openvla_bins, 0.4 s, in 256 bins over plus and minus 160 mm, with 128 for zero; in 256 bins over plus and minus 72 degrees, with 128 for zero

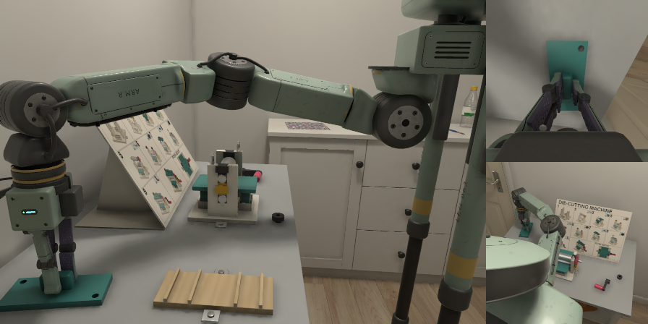R -275 167 506, -1 96 27, 11 27 -96, 16. Base. Camera 1118, 2 -96 -28

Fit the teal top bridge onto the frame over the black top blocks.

129 110 123 128 128 128 16 128 128 128
